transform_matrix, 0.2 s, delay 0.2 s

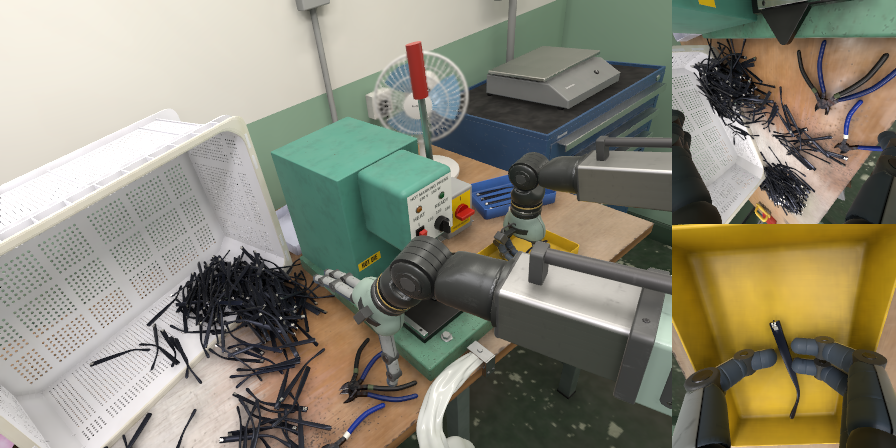R 672 -77 763, 0 0 -100, 100 0 0, 14, tips 0 -16 130, 12 15 131, -12 15 131. L 669 376 912, 56 19 -81, -82 1 -57, 126, tips 0 102 126, 12 -102 129, -12 -102 129. Camera 248 566 1450, 74 -36 -57, -54 -82 -19
right matrix: 0.005 1.000 0.002 0.672 1.000 -0.005 -0.002 -0.077 -0.002 0.002 -1.000 0.763; gripper: 0.014; thumb: 0.000 -0.016 0.130; index: 0.012 0.015 0.131; middle: -0.012 0.015 0.131
left matrix: 0.099 -0.825 0.557 0.669 -0.982 0.010 0.189 0.376 -0.162 -0.566 -0.809 0.912; gripper: 0.126; thumb: 0.000 0.102 0.126; index: 0.012 -0.102 0.129; middle: -0.012 -0.102 0.129

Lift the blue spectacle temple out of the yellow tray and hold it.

right matrix: 0.005 1.000 0.000 0.672 1.000 -0.005 -0.002 -0.077 -0.002 0.000 -1.000 0.761; gripper: 0.001; thumb: 0.000 -0.010 0.129; index: 0.012 0.007 0.130; middle: -0.012 0.007 0.130
left matrix: 0.099 -0.825 0.557 0.669 -0.982 0.010 0.189 0.376 -0.162 -0.565 -0.809 0.912; thumb: 0.000 0.102 0.125
